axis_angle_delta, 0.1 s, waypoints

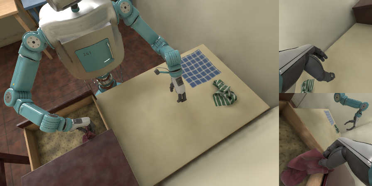R 478 -220 165, 29 1 -96, 0 100 1, 5, tips 16 30 125, 21 49 125, 5 51 126. L 560 286 233, 0 0 -100, -100 0 0, 56, tips 15 -11 124, 21 -82 126, 4 -82 125. Base. Camera 812 -56 1005, -42 20 -89, 49 87 -3

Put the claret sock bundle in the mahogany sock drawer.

right position: 0.0 0.0 -3.0; rotation: 0.96 0.27 -0.01 4.9; gripper: 0.0; thumb: 0.4 4.1 -1.9; index: -0.3 -2.5 -1.3; middle: 0.0 -1.4 -0.8
left position: 0.0 0.0 0.1; rotation: 0.13 -0.35 0.93 0.8; gripper: 5.7; thumb: 0.0 0.0 0.0; index: 0.0 0.0 0.0; middle: 0.0 -0.1 0.0
base: 0.0 0.1 0.0
